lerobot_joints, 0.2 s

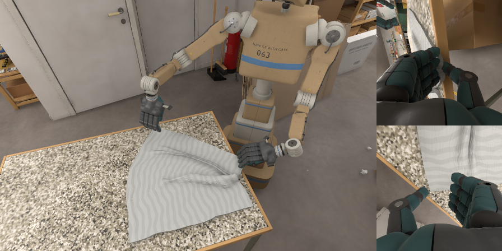R joints 21 50 78 49 -99 1, 504 -548 117, 5 0 -100, 100 -8 5, 57, tips 0 -43 180, 43 40 184, 14 40 184, -14 40 184, -43 40 184. L joints 14 -1 73 62 -70 -83, 526 -20 18, 25 -85 -47, -15 44 -88, 0, tips 0 17 182, 43 -9 184, 14 -9 184, -14 -9 184, -43 -9 184. Torso joints 547. Camera 1260 -39 1049, -63 -25 -74, -35 94 -3
{"right_j1.pos": 21.1, "right_j2.pos": 50.0, "right_j3.pos": 77.8, "right_j4.pos": 48.5, "right_j5.pos": -98.6, "right_j6.pos": 1.4, "right_grip.pos": 36, "right_thumb_x.pos": 0.0, "right_thumb_y.pos": -42.9, "right_thumb_z.pos": 180.4, "right_index_x.pos": 42.7, "right_index_y.pos": 39.5, "right_index_z.pos": 183.6, "right_middle_x.pos": 14.2, "right_middle_y.pos": 39.5, "right_middle_z.pos": 183.6, "right_ring_x.pos": -14.2, "right_ring_y.pos": 39.6, "right_ring_z.pos": 183.6, "right_little_x.pos": -42.7, "right_little_y.pos": 39.5, "right_little_z.pos": 183.6, "left_j1.pos": 13.6, "left_j2.pos": -0.9, "left_j3.pos": 73.1, "left_j4.pos": 61.7, "left_j5.pos": -69.5, "left_j6.pos": -83.4, "left_grip.pos": 0, "left_thumb_x.pos": 0.0, "left_thumb_y.pos": 16.5, "left_thumb_z.pos": 181.6, "left_index_x.pos": 42.7, "left_index_y.pos": -8.8, "left_index_z.pos": 184.0, "left_middle_x.pos": 14.2, "left_middle_y.pos": -8.8, "left_middle_z.pos": 184.0, "left_ring_x.pos": -14.2, "left_ring_y.pos": -8.8, "left_ring_z.pos": 184.1, "left_little_x.pos": -42.7, "left_little_y.pos": -8.8, "left_little_z.pos": 184.0, "t1.pos": 546.7}

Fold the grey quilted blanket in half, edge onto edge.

{"right_j1.pos": 21.1, "right_j2.pos": 50.0, "right_j3.pos": 77.8, "right_j4.pos": 48.5, "right_j5.pos": -98.6, "right_j6.pos": 1.4, "right_grip.pos": 37, "right_thumb_x.pos": 0.0, "right_thumb_y.pos": -43.4, "right_thumb_z.pos": 180.5, "right_index_x.pos": 42.7, "right_index_y.pos": 39.5, "right_index_z.pos": 184.2, "right_middle_x.pos": 14.2, "right_middle_y.pos": 40.0, "right_middle_z.pos": 183.1, "right_ring_x.pos": -14.2, "right_ring_y.pos": 39.7, "right_ring_z.pos": 184.2, "right_little_x.pos": -42.7, "right_little_y.pos": 40.0, "right_little_z.pos": 183.1, "left_j1.pos": 14.0, "left_j2.pos": -1.2, "left_j3.pos": 74.6, "left_j4.pos": 60.0, "left_j5.pos": -70.6, "left_j6.pos": -80.4, "left_grip.pos": 0, "left_thumb_x.pos": 0.0, "left_thumb_y.pos": 3.3, "left_thumb_z.pos": 176.0, "left_index_x.pos": 42.7, "left_index_y.pos": -3.1, "left_index_z.pos": 181.5, "left_middle_x.pos": 14.2, "left_middle_y.pos": -3.1, "left_middle_z.pos": 181.5, "left_ring_x.pos": -14.2, "left_ring_y.pos": -3.1, "left_ring_z.pos": 181.5, "left_little_x.pos": -42.7, "left_little_y.pos": -3.1, "left_little_z.pos": 181.5, "t1.pos": 546.7}
